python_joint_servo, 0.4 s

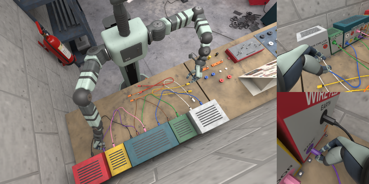R joints 109 28 -2 83 16 13 70, 562 -469 63, 51 20 -84, 4 -98 -21, 4, tips 13 27 104, 13 50 106, 5 38 52, -8 36 47. L joints 96 97 87 123 44 -13 -50, 414 291 252, -5 -59 -81, -100 9 -1, 12, tips 12 -22 104, 13 -57 105, 6 -36 62, -8 -34 55. Torso joints 793. Base. Camera 655 -132 1092, -35 8 -93, 41 91 -8
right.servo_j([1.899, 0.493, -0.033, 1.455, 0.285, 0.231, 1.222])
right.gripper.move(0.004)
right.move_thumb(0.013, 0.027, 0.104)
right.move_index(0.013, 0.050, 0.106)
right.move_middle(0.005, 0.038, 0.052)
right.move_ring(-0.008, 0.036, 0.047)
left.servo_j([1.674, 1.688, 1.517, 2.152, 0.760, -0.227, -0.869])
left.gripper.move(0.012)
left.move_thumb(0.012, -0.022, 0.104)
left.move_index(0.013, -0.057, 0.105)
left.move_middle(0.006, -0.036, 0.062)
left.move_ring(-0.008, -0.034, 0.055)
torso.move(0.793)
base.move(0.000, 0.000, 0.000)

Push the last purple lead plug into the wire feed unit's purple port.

right.servo_j([1.896, 0.490, -0.030, 1.441, 0.286, 0.221, 1.222])
right.gripper.move(0.000)
right.move_thumb(0.016, 0.051, 0.095)
right.move_index(0.018, 0.027, 0.094)
left.servo_j([1.673, 1.685, 1.516, 2.148, 0.759, -0.228, -0.870])
left.move_middle(0.006, -0.037, 0.062)
